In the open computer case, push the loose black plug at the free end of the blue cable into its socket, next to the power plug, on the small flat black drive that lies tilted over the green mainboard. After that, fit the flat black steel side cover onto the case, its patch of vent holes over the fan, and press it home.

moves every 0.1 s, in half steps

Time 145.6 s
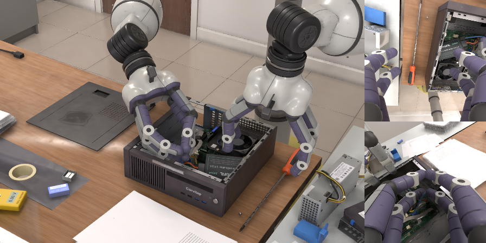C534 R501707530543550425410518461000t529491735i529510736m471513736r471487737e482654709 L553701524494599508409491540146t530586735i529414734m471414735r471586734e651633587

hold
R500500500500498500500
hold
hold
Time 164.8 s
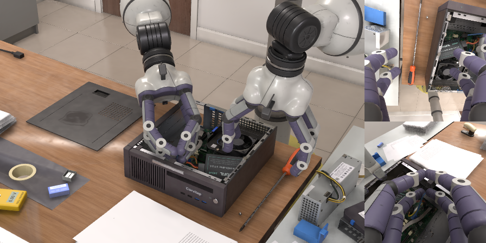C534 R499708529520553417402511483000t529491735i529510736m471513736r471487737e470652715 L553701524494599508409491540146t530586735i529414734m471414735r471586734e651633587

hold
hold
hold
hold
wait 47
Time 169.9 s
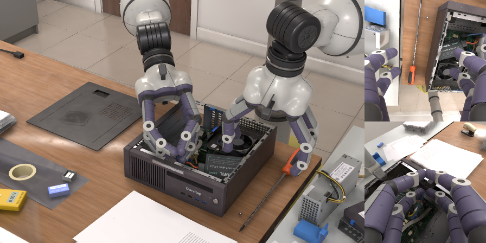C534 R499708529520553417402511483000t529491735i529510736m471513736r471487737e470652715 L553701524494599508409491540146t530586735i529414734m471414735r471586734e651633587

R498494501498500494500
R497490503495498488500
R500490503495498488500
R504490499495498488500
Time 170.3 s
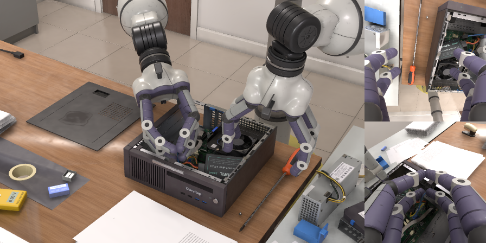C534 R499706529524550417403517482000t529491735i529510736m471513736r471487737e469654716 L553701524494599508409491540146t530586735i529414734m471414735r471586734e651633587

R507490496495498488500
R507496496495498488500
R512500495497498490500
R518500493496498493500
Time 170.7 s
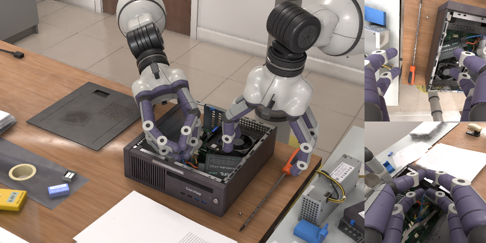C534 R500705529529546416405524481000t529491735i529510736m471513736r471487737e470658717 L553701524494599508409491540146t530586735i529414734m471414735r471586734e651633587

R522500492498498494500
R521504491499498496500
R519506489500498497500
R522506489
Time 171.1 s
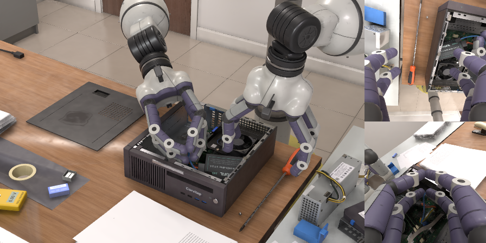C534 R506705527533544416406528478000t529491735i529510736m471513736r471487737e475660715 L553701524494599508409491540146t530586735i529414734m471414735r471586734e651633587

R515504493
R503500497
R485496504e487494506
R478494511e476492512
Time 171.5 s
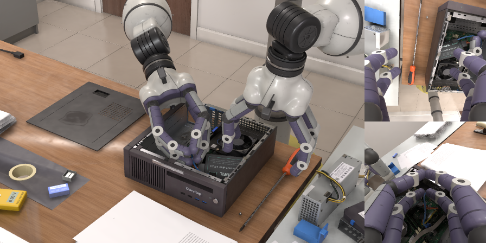C534 R506705526532544416406528479000t529491735i529510736m471513736r471487737e476659714 L553701524494599508409491540146t530586735i529414734m471414735r471586734e651633587

R473494512500502503500
R478498511501504507500
R482498507502504509500
R485500504502504509500
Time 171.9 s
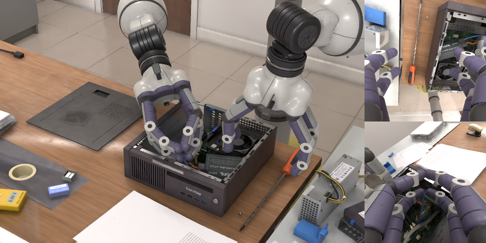C534 R501705528528546415405524481000t529491735i529510736m471513736r471487737e470657717 L553701524494599508409491540146t530586735i529414734m471414735r471586734e651633587

R490500503503504510500
R494504502507506512500
R500506500509508514500
R504504499506508513500
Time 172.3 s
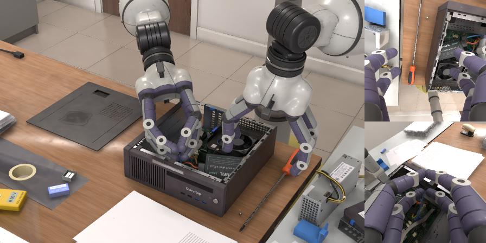C534 R499706529520551416402516486000t529491735i529510736m471513736r471487737e468651716 L553701524494599508409491540146t530586735i529414734m471414735r471586734e651633587

hold
R500500500503502503500
hold
hold
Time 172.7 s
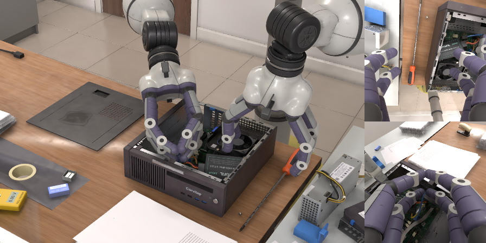C534 R499706529516553417401512489000t529491735i529510736m471513736r471487737e469649715 L553701524494599508409491540146t530586735i529414734m471414735r471586734e651633587

hold
hold
hold
hold
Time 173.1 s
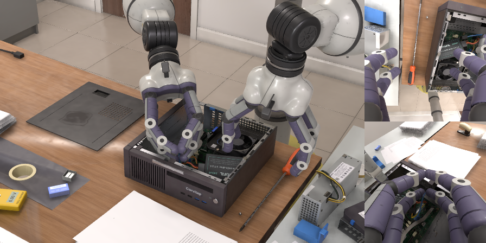C534 R499706529516553417401512489000t529491735i529510736m471513736r471487737e469649715 L553701524494599508409491540146t530586735i529414734m471414735r471586734e651633587

hold
hold
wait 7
R496502495505502496500
R495504494511504491500e520486483
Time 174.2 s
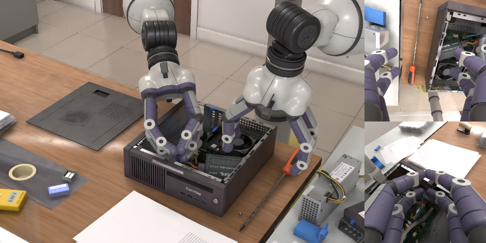C534 R499706528516554418402515490000t529491735i529510736m471513736r471487737e470649714 L553701524494599508409491540146t530586735i529414734m471414735r471586734e651633587

R496504493514506488500e527484480
R495506494512506490500e527486480
R496506495510506494500e524488485
R497506497509506498500
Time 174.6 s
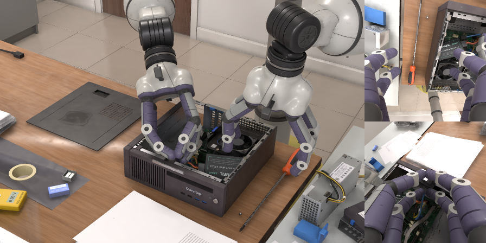C534 R498708528517560422403522496000t529491735i529510736m471513736r471487737e475646710 L553701524494599508409491540146t530586735i529414734m471414735r471586734e651633587

R500504497507506502500
R502504499505504506500
R503506500503504510500
R503506500502504512500
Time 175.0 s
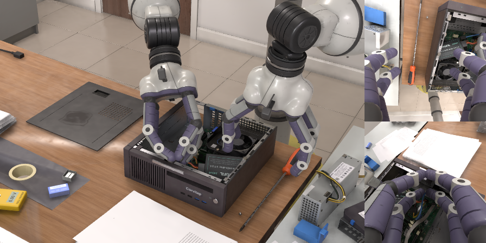C534 R499709527512564424402517499000t529491735i529510736m471513736r471487737e478644709 L553701524494599508409491540146t530586735i529414734m471414735r471586734e651633587

R506504501500502513500
R507504502500500513500
R507504502499498511500
R507504502497498513500
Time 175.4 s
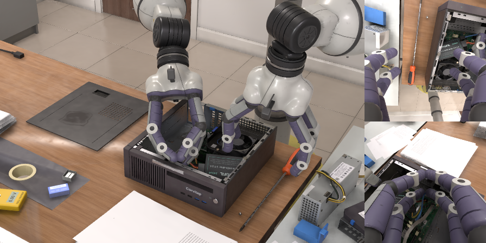C534 R499710528506564423400508499000t529491735i529510736m471513736r471487737e478642708 L553701524494599508409491540146t530586735i529414734m471414735r471586734e651633587

R507506502499498514500
R507506502499496514500
R507506502499496511500
R507506502499498511500e502492499
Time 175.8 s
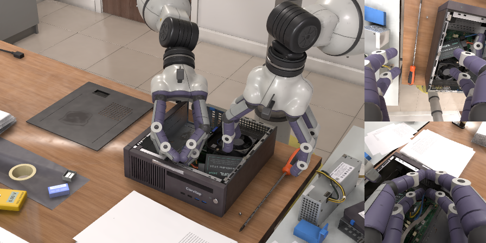C534 R501711528501562422400498497000t529491735i529510736m471513736r471487737e477642708 L553701524494599508409491540146t530586735i529414734m471414735r471586734e651633587

R504506502
hold
hold
hold
hold
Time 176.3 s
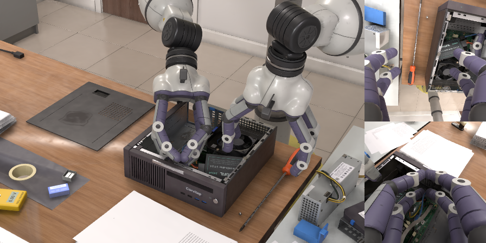C534 R501711528500562422400496497000t529491735i529510736m471513736r471487737e477641708 L553701524494599508409491540146t530586735i529414734m471414735r471586734e651633587

hold
hold
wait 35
R498502501501500494500
R496500501501500492500
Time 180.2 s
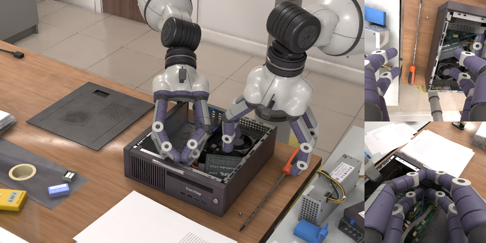C534 R501711528501562422400497497000t529491735i529510736m471513736r471487737e477641708 L553701524494599508409491540146t530586735i529414734m471414735r471586734e651633587

R493498501501500489500
R493496501500502487500
R494496499500502487500
R496498501500502487500
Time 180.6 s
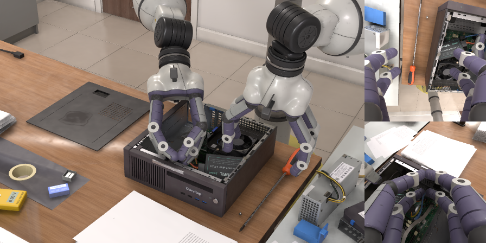C534 R500710528506562422400507498000t529491735i529510736m471513736r471487737e475642709 L553701524494599508409491540146t530586735i529414734m471414735r471586734e651633587

R496500501498500488500
R494498499498500488500
R494498499498502488500
R494498499499502490500
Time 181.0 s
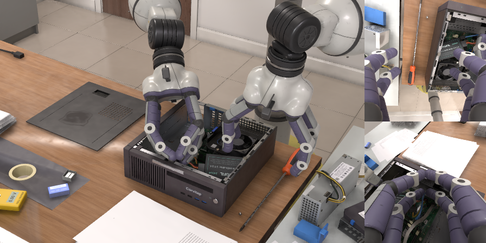C534 R499710529510561421401516499000t529491735i529510736m471513736r471487737e474644711 L553701524494599508409491540146t530586735i529414734m471414735r471586734e651633587

hold
hold
hold
hold
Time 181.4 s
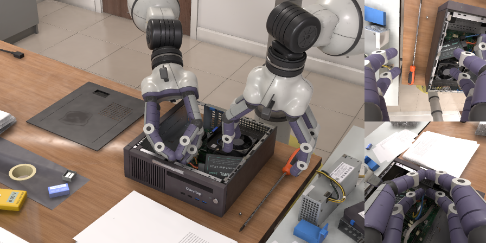C534 R499710528511561421401517499000t529491735i529510736m471513736r471487737e474645711 L553701524494599508409491540146t530586735i529414734m471414735r471586734e651633587

hold
hold
hold
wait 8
R500500500502500496500
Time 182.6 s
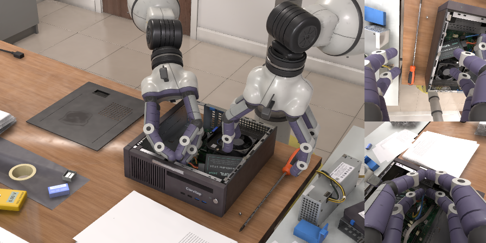C534 R499710528511561421401517499000t529491735i529510736m471513736r471487737e474645711 L553701524494599508409491540146t530586735i529414734m471414735r471586734e651633587

R500502497503498495500
R499502496503498495500
R502500496
R502500499502500499500
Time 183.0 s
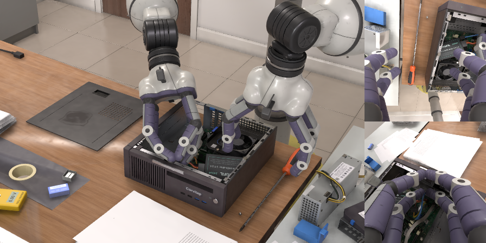C534 R499710528514562423402520498000t529491735i529510736m471513736r471487737e476646710 L553701524494599508409491540146t530586735i529414734m471414735r471586734e651633587

hold
R501500502
hold
R500500503
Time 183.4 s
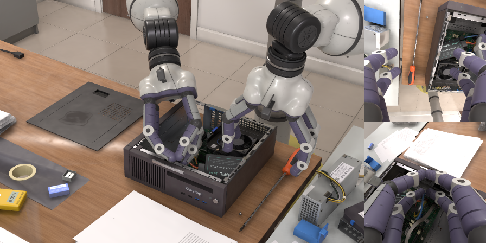C534 R499710528514562423402521499000t529491735i529510736m471513736r471487737e476645710 L553701524494599508409491540146t530586735i529414734m471414735r471586734e651633587

R503498503
hold
R500500500
hold
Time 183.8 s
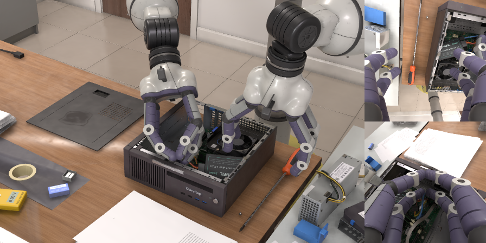C534 R499710529514562423402521499000t529491735i529510736m471513736r471487737e475645710 L553701524494599508409491540146t530586735i529414734m471414735r471586734e651633587

hold
hold
hold
hold
hold
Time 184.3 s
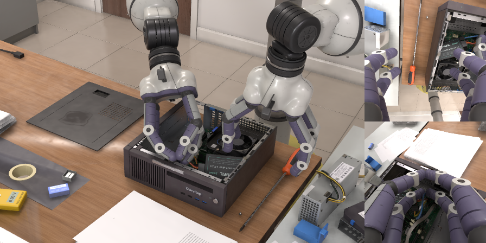C534 R499710529514562423402521499000t529491735i529510736m471513736r471487737e475645710 L553701524494599508409491540146t530586735i529414734m471414735r471586734e651633587

hold
hold
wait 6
R501498502
hold
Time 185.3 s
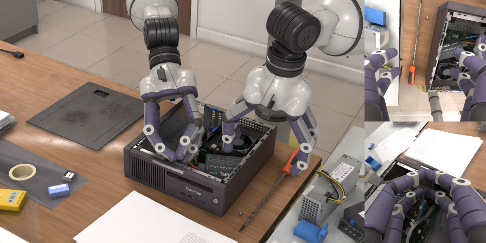C534 R499710529514562423402521499000t529491735i529510736m471513736r471487737e475645710 L553701524494599508409491540146t530586735i529414734m471414735r471586734e651633587

R501498502
R501498502
hold
hold
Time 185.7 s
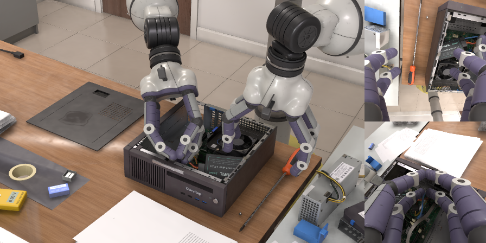C534 R499709529514562423402521499000t529491735i529510736m471513736r471487737e475645710 L553701524494599508409491540146t530586735i529414734m471414735r471586734e651633587

hold
hold
hold
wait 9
R502498499
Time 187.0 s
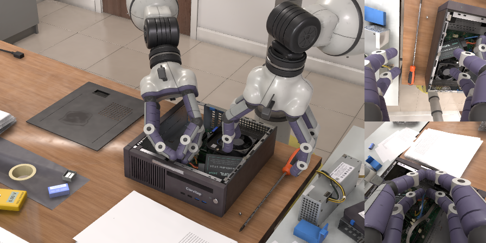C534 R499709529514562423402521499000t529491735i529510736m471513736r471487737e475645710 L553701524494599508409491540146t530586735i529414734m471414735r471586734e651633587

hold
hold
hold
R502498499e500492497
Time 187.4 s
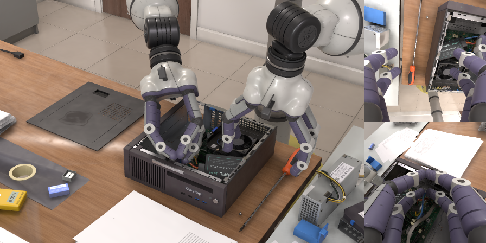C534 R500709529514562423402521499000t529491735i529510736m471513736r471487737e475645710 L553701524494599508409491540146t530586735i529414734m471414735r471586734e651633587

hold
hold
hold
hold
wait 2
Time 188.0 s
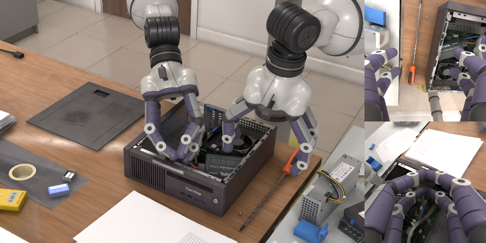C534 R500709529514562423402521499000t529491735i529510736m471513736r471487737e475644710 L553701524494599508409491540146t530586735i529414734m471414735r471586734e651633587

hold
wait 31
R499500498499500498500
R497502500500500497500
R497502500500500497500
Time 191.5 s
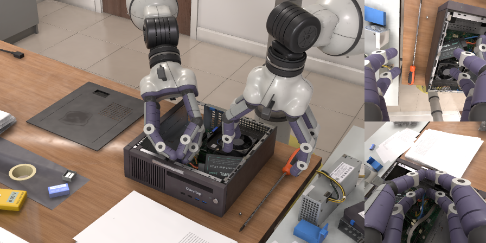C534 R500709529515562423402522499000t529491735i529510736m471513736r471487737e475644710 L553701524494599508409491540146t530586735i529414734m471414735r471586734e651633587

R497502500499500496500
hold
R497502500500502497500
R497500500500502497500
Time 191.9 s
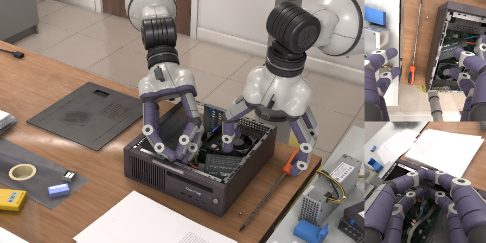C534 R499709529516562423403524499000t529491735i529510736m471513736r471487737e475645710 L553701524494599508409491540146t530586735i529414734m471414735r471586734e651633587

R497500500
R497502500499500498500
hold
hold
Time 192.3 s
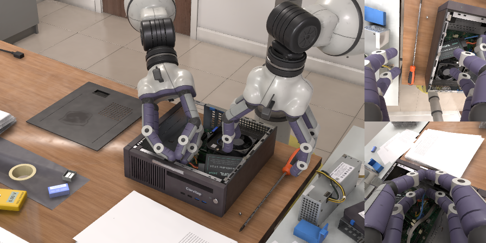C534 R499710529517561423403525499000t529491735i529510736m471513736r471487737e475646711 L553701524494599508409491540146t530586735i529414734m471414735r471586734e651633587

hold
hold
hold
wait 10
R502498499
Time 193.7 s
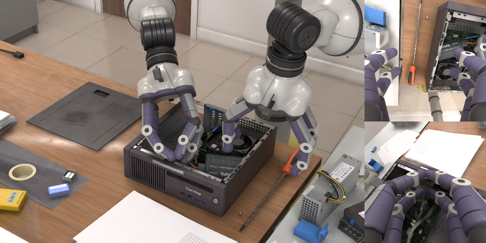C534 R499709529517561423403525499000t529491735i529510736m471513736r471487737e475646711 L553701524494599508409491540146t530586735i529414734m471414735r471586734e651633587

R500498497
hold
R502500499
hold
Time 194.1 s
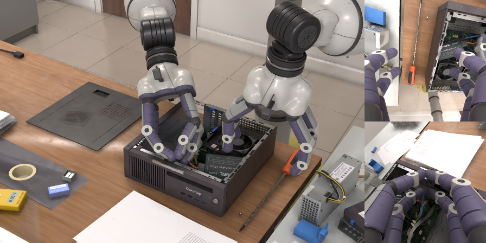C534 R499709528517561423403525499000t529491735i529510736m471513736r471487737e475646710 L553701524494599508409491540146t530586735i529414734m471414735r471586734e651633587

R502500499
R500498497
hold
hold
